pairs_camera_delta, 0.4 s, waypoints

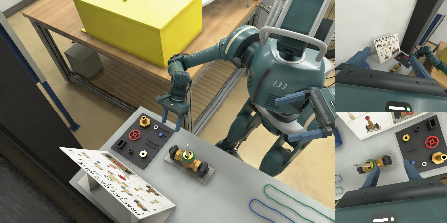R 12 56 1088, -18 86 48, -72 -44 53, 66. L 312 19 679, -94 23 27, -1 -77 63, 110. Base. Camera 1077, -10 -60 -79

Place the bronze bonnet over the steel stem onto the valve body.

R: position x=-96 y=-32 z=+119 rotation rx=+16.8 ry=+18.0 rz=+0.3 | L: position x=+0 y=+0 z=+0 | base forward=+0 left=+0 turn_left=+0.0
